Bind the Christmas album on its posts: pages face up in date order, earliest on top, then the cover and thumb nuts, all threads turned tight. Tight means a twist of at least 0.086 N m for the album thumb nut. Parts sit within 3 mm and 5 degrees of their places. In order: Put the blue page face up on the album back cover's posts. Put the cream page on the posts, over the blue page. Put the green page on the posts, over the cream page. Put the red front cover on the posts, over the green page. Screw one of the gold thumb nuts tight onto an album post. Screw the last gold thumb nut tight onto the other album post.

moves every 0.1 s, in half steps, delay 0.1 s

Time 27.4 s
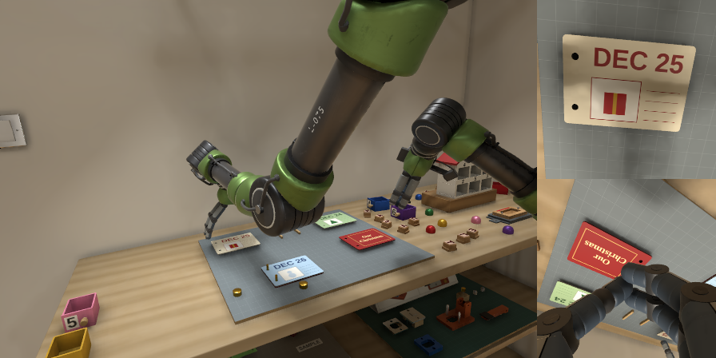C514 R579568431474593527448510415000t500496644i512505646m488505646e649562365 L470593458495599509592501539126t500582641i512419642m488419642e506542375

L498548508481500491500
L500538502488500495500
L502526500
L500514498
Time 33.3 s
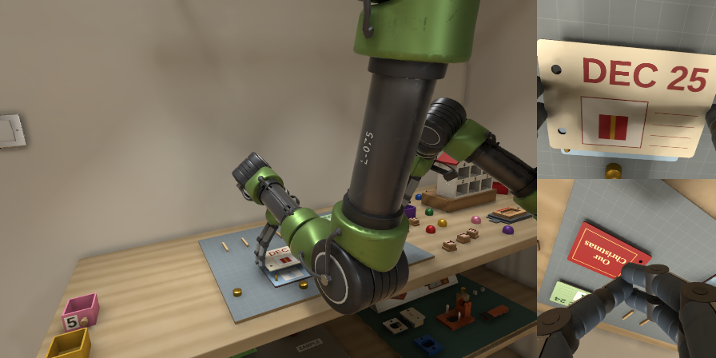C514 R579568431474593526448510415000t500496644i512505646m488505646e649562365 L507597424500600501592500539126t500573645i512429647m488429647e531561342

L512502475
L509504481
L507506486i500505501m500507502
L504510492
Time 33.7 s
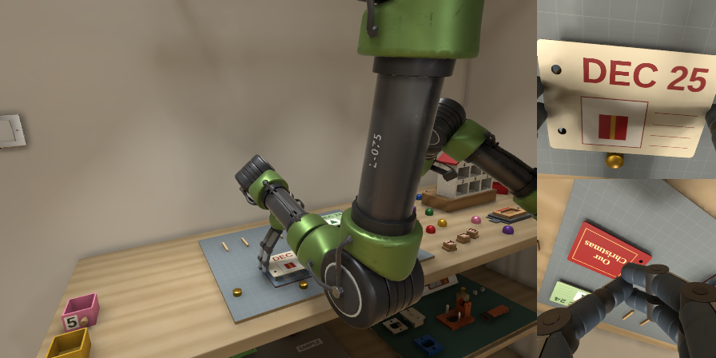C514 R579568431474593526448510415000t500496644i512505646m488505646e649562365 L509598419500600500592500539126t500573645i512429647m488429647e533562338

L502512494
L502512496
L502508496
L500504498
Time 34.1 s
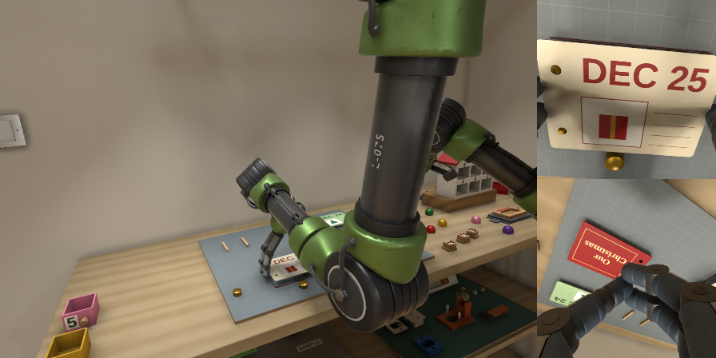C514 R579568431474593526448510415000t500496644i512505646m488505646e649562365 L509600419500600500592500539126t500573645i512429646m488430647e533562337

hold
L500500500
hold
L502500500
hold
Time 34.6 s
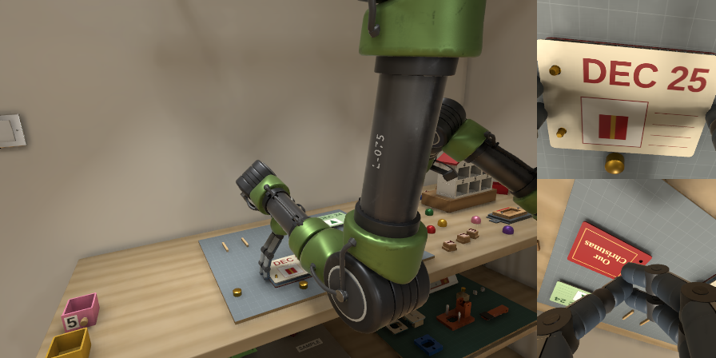C514 R579568431474593526448510415000t500496644i512505646m488505646e649562365 L509601419500600500592500539126t500573645i512429646m488430647e533562337

L502502498
L502506498
hold
hold
hold
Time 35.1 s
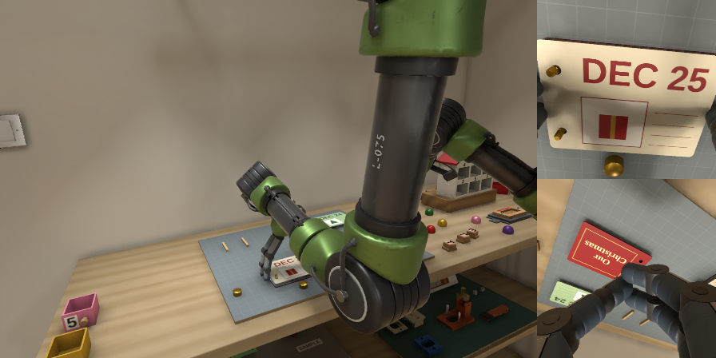C514 R579568431474593526448510415000t500496644i512505646m488505646e649562365 L509602419500600500592500539126t500573645i512429646m488430647e533562337

hold
Lt500497501i500502501m500503501
Lt500499500i500500501m500500501
Lt500501500i500498500m500498500
Lt500503500i500498500m500498500
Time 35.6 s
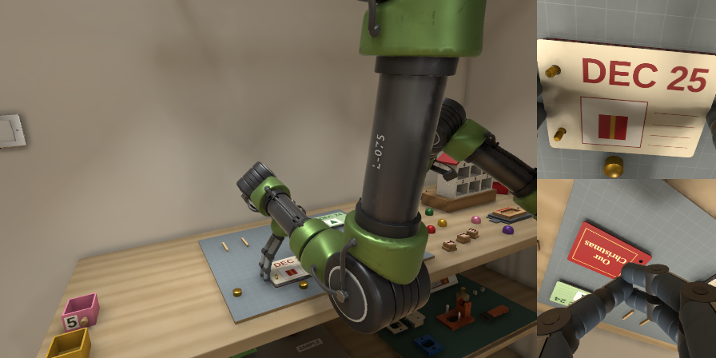C514 R579568431474593526448510415000t500496644i512505646m488505646e649562365 L509602419500600500592500539126t500574645i512428646m488428647e533562337

Lt500504499i500497500m500497499
Lt500507497i500492497m500493497
Li500493496m500492496
Li500495497m500494497
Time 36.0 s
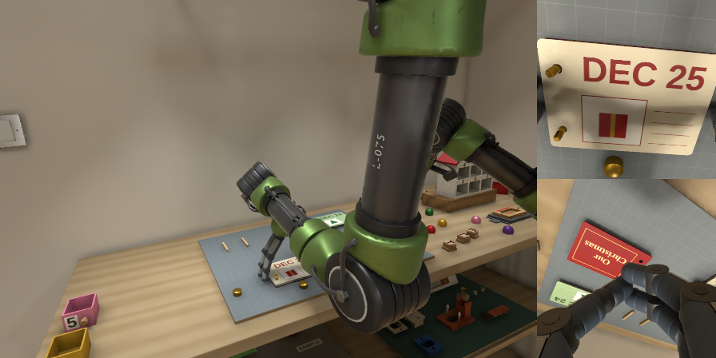C514 R579568431474593526448510415000t500496644i512505646m488505646e649562365 L509602419500600500592500539126t500580643i512421644m488422644e533562337

hold
Lt500501499
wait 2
L500492500
L502482500
L509468513504500502500
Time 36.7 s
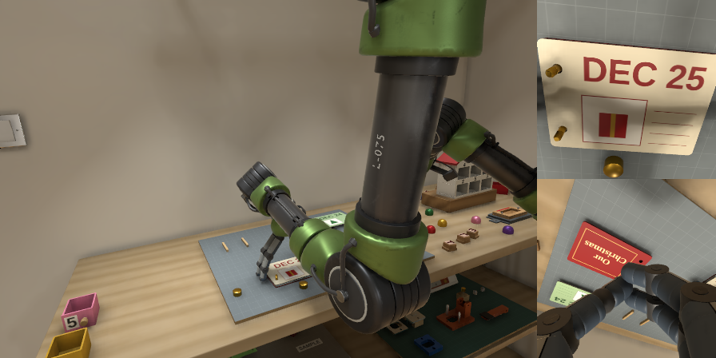C514 R579568431474593526448510415000t500496644i512505646m488505646e649562365 L509601419500600500592500539126t500582641i512419643m488419643e533562337

L520458531508500502500
L533456556514500501500
L547462579520500501500
L556470598526500502500
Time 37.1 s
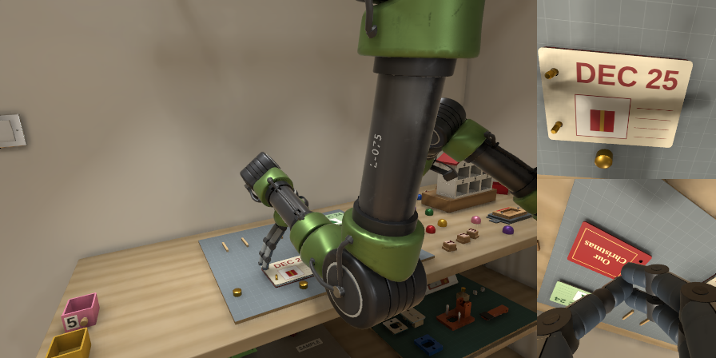C514 R579568431474593526448510415000t500496644i512505646m488505646e649562365 L513595425499600505592499539126t500582641i512419643m488419643e533562341

L563478606526500502500
L565484610524500501500
L565488610520500499500
L565490612516500499500
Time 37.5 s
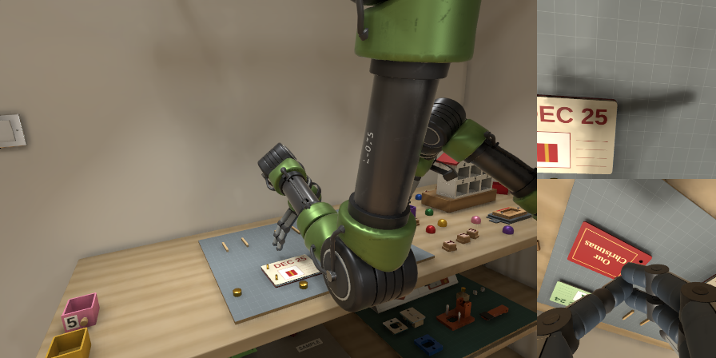C514 R579568431474593526448510415000t500496644i512505646m488505646e649562365 L522592441498598517592495539126t500582641i512419643m488419643e533561346

L565490612512500499500
L565490614508500499500
L565490614504500498500
L565490614500500498500
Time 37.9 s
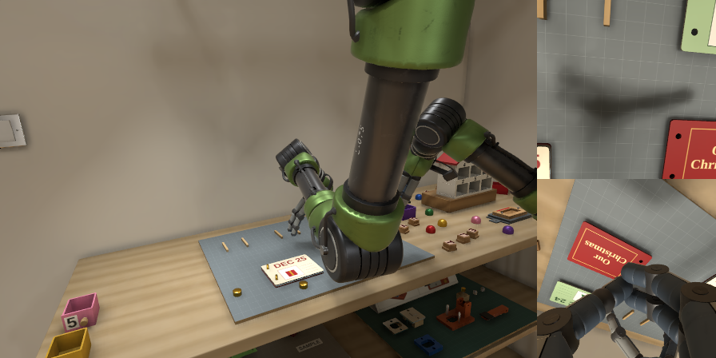C514 R579568431474593526448510415000t500496644i512505646m488505646e649562365 L534590463499597524592492538126t500582641i512419643m488419643e533556362

L565488612498500496500
L561488606496500496500
L554490594496500498500
L544492573496500498500
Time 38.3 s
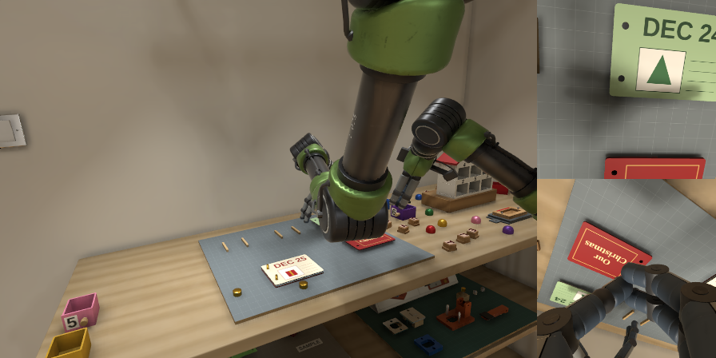C514 R579568431474593526448510415000t500496644i512505646m488505646e649562365 L545589482500597522592491538126t500582641i512419643m488419643e535547379

L529494550
L518494527
L507496512
L502498502
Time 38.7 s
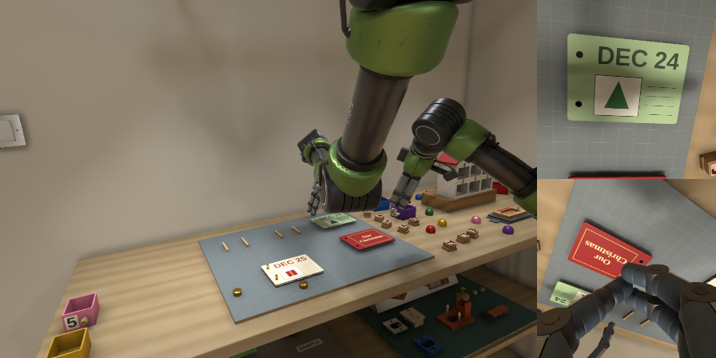C514 R580568431474593526448510415000t500496644i512505646m488505646e649562365 L549588490501598521592491539126t500582641i512419643m488419643e537542386

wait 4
L498498498
hold
hold
hold
L500508500494500500500
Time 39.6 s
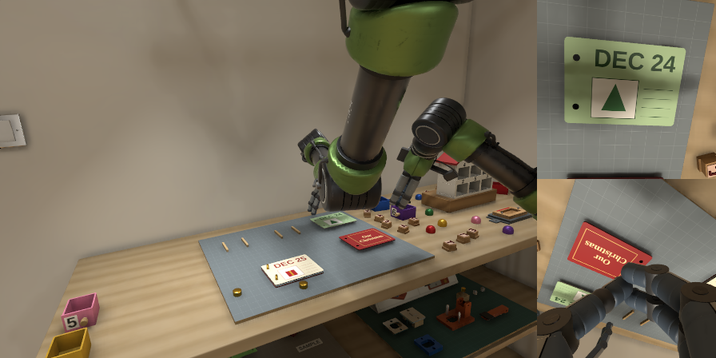C514 R579568431474593526448510415000t500496644i512505646m488505646e649562365 L550588491501598521592491539126t500582641i512419643m488419643e537542386

L500518504486500501500
L500536508476500502500
L501548512470502504500
L501554510472502502500
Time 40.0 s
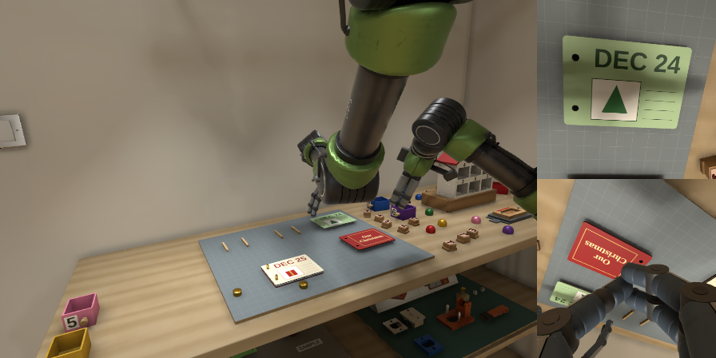C514 R579568431474593526448510415000t500496644i512505646m488505646e649562365 L549592492500599512592495539126t500582641i512419643m488419643e537535393

L502550506480500503500
L500538500488500501500
L500526496
hold
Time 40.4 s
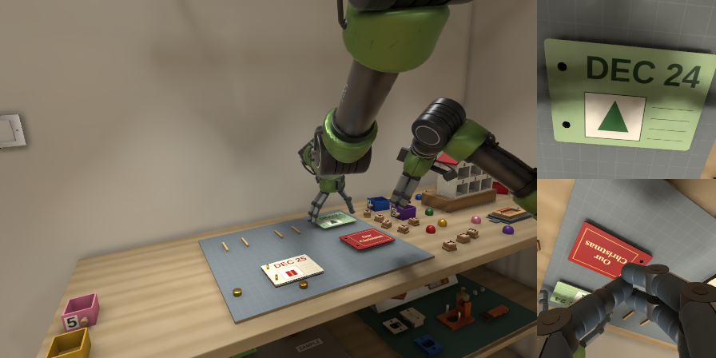C514 R579568432474593526448510415000t500496644i512505646m488505646e649562365 L550600493499600500592501539126t500582641i512419643m488419643e537526401

hold
L500500498
hold
hold
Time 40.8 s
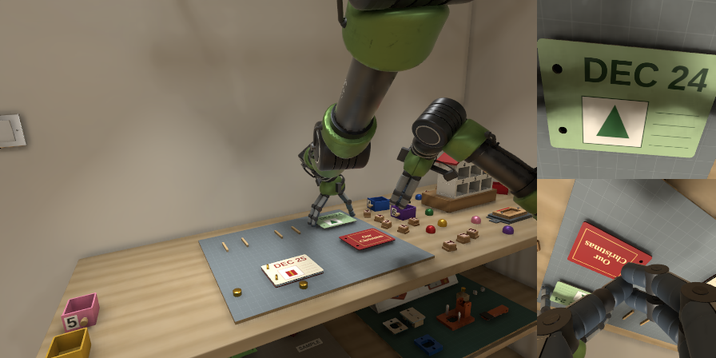C514 R579568431474593526448510415000t500496644i512505646m488505646e649562365 L550602493499600500592501539126t500582641i512419643m488419643e537526402

hold
Lt500495503i500505503m500505503
hold
Lt500495503i500505503m500505503
Lt500495502i500505502m500506502
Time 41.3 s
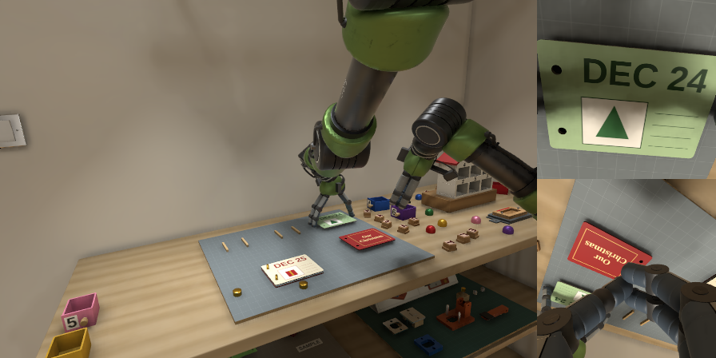C514 R579568431474593526448510415000t500496644i512505646m488505646e649562365 L550602493499600500592501539126t500578644i512423645m488423645e537525402

Lt500495501i500505501m500506501
Lt500496501i500505501
Lt500494500i500506500m500505500
Lt500498501i500501501m500502501
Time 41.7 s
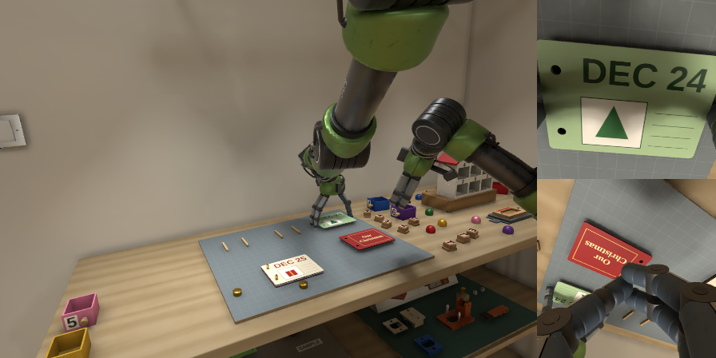C514 R579568431474593526448510415000t500496644i512505646m488505646e649562365 L550602493499600500592501539126t500574645i512429646m488429646e537525402

Lt500494503i500503502m500504502
Lt500493503i500505502m500505502
Lm500506502
hold
hold
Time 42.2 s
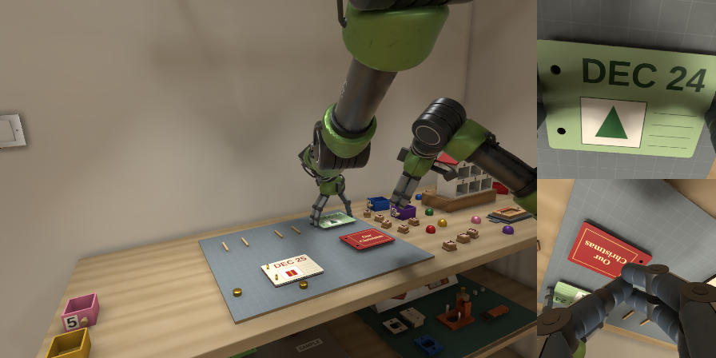C514 R579568431474593526448510415000t500496644i512505646m488505646e649562365 L550602493499600500592501539126t500573645i512429647m488429647e537526402

L498488496
L495476492502500500500
L479462477508500500500
L461456457514500501500
L440460432522500501500
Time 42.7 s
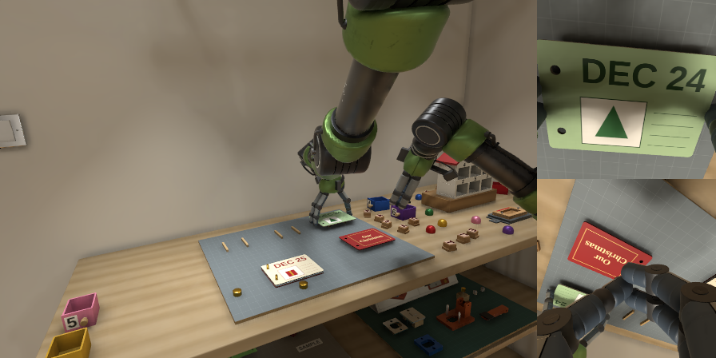C514 R580568431474593526448510415000t500496644i512505646m488505646e649562365 L549599492499600501592500539126t500572645i512429647m488429647e536529399

L423466413526500502500
L412474402528500502500
L408480398524500501500
L406488398516500503500
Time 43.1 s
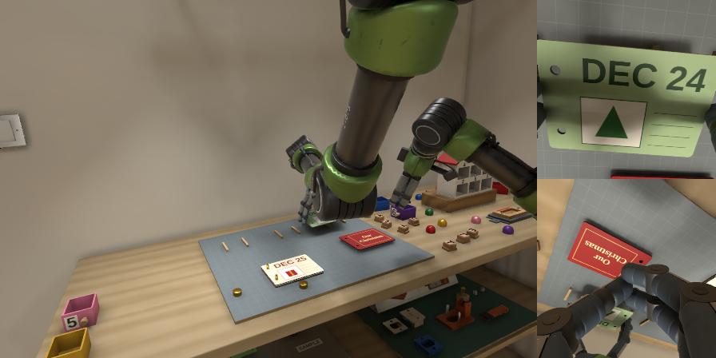C514 R579568431474593526448510415000t500496644i512505646m488505646e649562365 L535592478498599517592495539126t500572646i512429647m488429647e532550374

L406492400
L406498402498500500500
L406502404488500499500
L408508406478500497500
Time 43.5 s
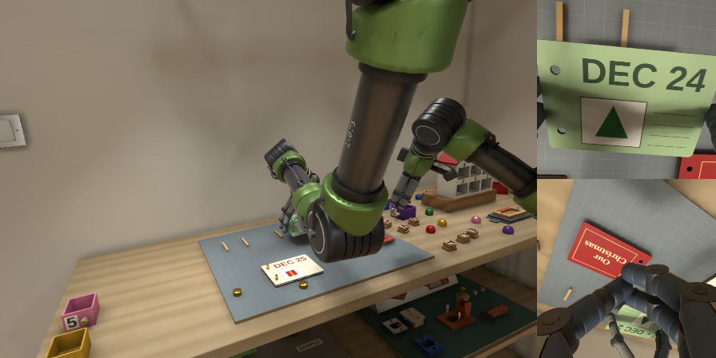C514 R579568431474593526448510415000t500496644i512505646m488505646e649562365 L519591462498598521592494538126t500572646i512429647m488429647e528556361

L410512408472500498500
L419514419470500498500
L432516432474500498500
L453514451482500499500
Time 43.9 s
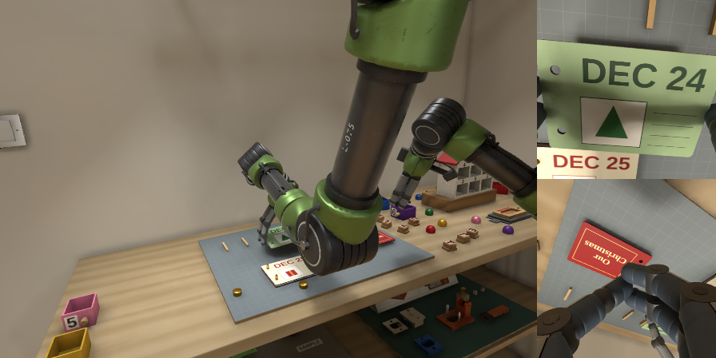C514 R579568431474593526448510415000t500496644i512505646m488505646e649562365 L504593447499600507592498539126t500572646i512429647m488429647e524556359

L472514468488500499500
hold
L496504494
hold
